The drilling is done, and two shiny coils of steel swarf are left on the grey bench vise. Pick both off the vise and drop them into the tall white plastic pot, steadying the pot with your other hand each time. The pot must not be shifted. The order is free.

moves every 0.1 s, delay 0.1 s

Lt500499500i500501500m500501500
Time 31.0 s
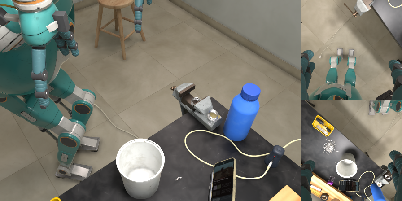C548 R456589347500600500512500599126t500425646i512574647m488574647e470552418 L497604427500600500488500401126t500575645i512426647m488426647e490563499

R501501499 L501501499500498500500t500498501i500502501m500502501
R502503498501498499500 L503503498499496500500t500492503i500506502m500506502
R503505495501496497500 L506506497499491501500t500496500i500502500m500502500
R505508493501495496500 L510509496498487501500t500490503i500508502m500508502
R507511490502493495500 L512511495498484501500t500501498i500501499m500501499
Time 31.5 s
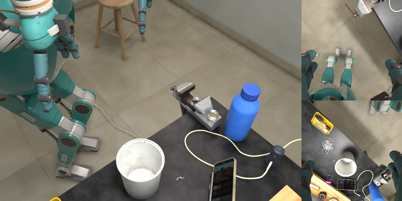C548 R457591346502600501508499600126t500425646i512574647m488574647e469552417 L499605427499600499497499400122t500569647i512430648m488430648e491564499

R510514488503491495500 L513513494498482501500t500499498i500502499m500502499
R511515486503490494500 L514513493498481502500i500501498m500501498
R511516486503490493500 L514513493497481502500t500498499i500502499m500502499
R510516486503489492500 L514513494497480501500t500496500i500504500m500504500
R510516486503489493500 L513513494497481501500t500496500i500505500m500505500
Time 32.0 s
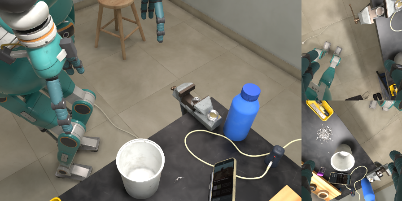C548 R463599340512599508491493599126t500425646i512574647m488574647e469549409 L506612423497600494531495405115t500567645i512435647m488435647e492567498

R511517485503490493500 L513513494497481501500t500496500i500505500m500505500
R511517485503490493500 L514513494498481501500t500497500i500504500m500504500
R511516486503489493500 L513513493498481501500t500492500i500504500m500504500
R511516486503489493500 L513513493497481501500t500497500i500505500m500505500
R511516485502490493500e494497475 L513513494497481501500t500492500
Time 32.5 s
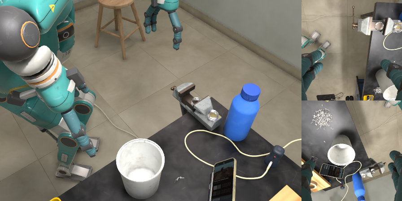C548 R469608332522596518470489595126t500425646i512574647m488574647e468548397 L513619420499599488562492422101t500559646i512441647m488441647e494571497

R511517485502490492500 L514513494497481501500t500498500i500505500m500505500
R511517487503490492500 L513513494497481502500t500492500i500505500m500505500
R511518487503490493500 L513513494497481502500t500494500i500505500m500505500
R511518487503489493500 L513513494498481501500t500492500i500505500m500505500
R510518488503489493500 L513513493498481501500i500505500m500505500
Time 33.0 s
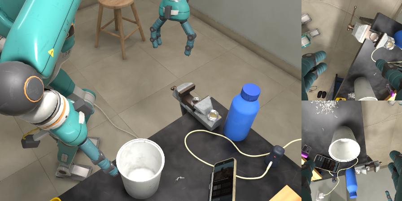C548 R476617325530591528451489586126t500425646i512574647m488574647e466548382 L520626417501599483586491450085t500551646i512448647m488448647e495575496

R510519489503490493500 L512513493497482501500t500494500i500505500m500505500
R510520489503490493500 L512514494497481501500t500501500i500505500m500505500
R510520490503490493500 L512515494497481501500t500495500i500505500m500505500
R510521491503490493500 L511515494498481501500t500499500i500505500m500505500
R510521493503490493500 L511515494498481502500t500492500i500505500m500505500
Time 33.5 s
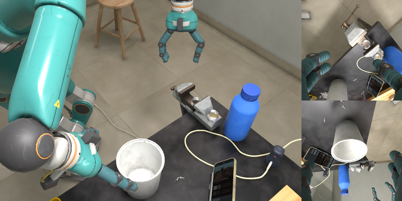C548 R481627320534585541433492574126t500425646i512574647m488574647e464553368 L527634413505598480598491483073t500545646i512455647m488455647e495579494

R510522495503490493500 L511515494497481502500t500498500i500505500m500505500
R509522497503490493500 L511515494497481501500t500496500i500505500m500505500
R508522498503490493500 L510515494497482501500t500496500i500505500m500505500
R506520500502491494500 L509516494497481501500i500503500m500503500
R504517502502492495500 L509516494498481501500t500487498i500509499m500509499
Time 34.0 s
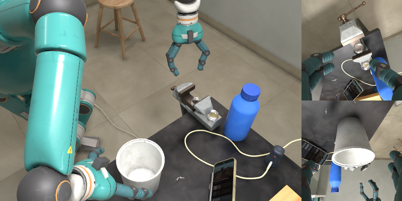C548 R486639318536577552420497559126t500425646i512574647m488574647e462562356 L533642410510597478598494518060t500539646i512462647m488462647e496583490

R503512503501494496500 L508517495498481501500t500496500i500503500m500503500
R502509502501496497500 L507518495497481501500t500501500i500501500m500501500e499505493
R501505501 L506517495497482501500i500497500m500497500
L505515495498483501500i500498500m500498500
L503513496498486501500
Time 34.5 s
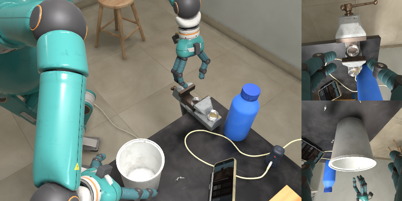C548 R487644319535574557415500553126t500425646i512574647m488574647e462567352 L537651407515596478586498551054t500536646i512465646m488465646e495586486

L502510498498490501500
L501506499499494501500
L501502499500498500500
hold
hold
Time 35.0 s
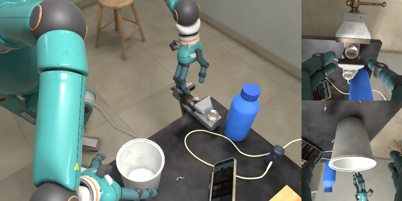C548 R487644319535574557415500553126t500425646i512574647m488574647e462567352 L538655406517596479578500562055t500537646i512464646m488464646e494589484

R501500501 L500501500
R504502506 L503506499
R507505511 L505512497500501500500
R510511517 L507521495
R512516519 L507526493500501500500t500499500
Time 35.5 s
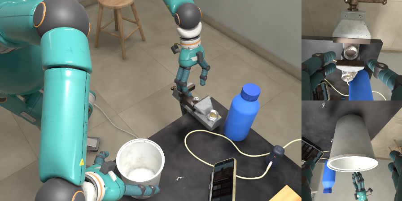C548 R489645322535574557415500553126t500425646i512574647m488574647e463566354 L539658405517596478579500561055t500537646i512464646m488464646e494591483

R510517516 L505525494500501500500t500496499i500503500m500503500
R507515512e504502504 L504519495t500497500
R505511509 L502514497i500502500m500502500
R504508507 L501510498t500495500i500504500m500504500
L501506499t500499500i500501500m500501500
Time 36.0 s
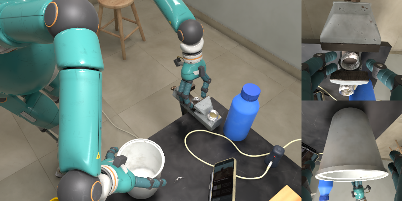C548 R494653329535574557415500553126t500425646i512574647m488574647e467567357 L542669403517596478580500560050t500534645i512467646m488467646e492600477

R501502501 Lt500495499i500504499m500504499
Lt500501500i500500501m500500501
Rt500504500i500496500m500496500 Lt500496500i500504500m500504500
Rt500512500i500488500m500488500 Lt500489501i500511501m500511501
Rt500511500i500491500m500491500 Li500512500m500512500
